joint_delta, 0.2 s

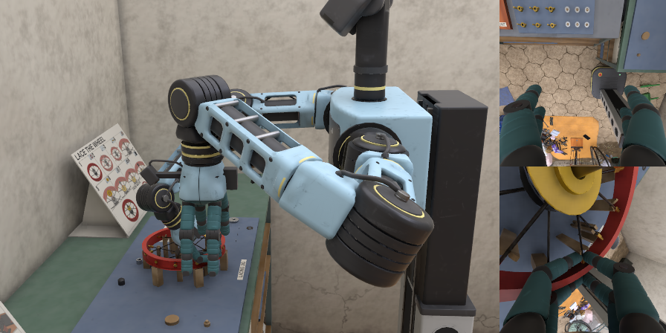R joints 93 8 -126 70 -60 93 10, 404 -121 86, -51 -34 -79, -57 -56 60, 0, tips 18 -8 130, 19 8 131, -19 6 130, -19 -6 130. L joints 97 88 -70 127 -72 111 -47, 331 341 333, 0 0 -100, 0 -100 0, 112, tips 19 66 131, 19 -66 131, -19 -66 131, -19 66 131. Torso joints 753. Base. Camera 202 1058 683, 8 -95 -30, -100 -8 -2

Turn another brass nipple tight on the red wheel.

R547597509643470384471500t500511494i500480489m500483491r500517491 L494499505500499500501500 B500500500
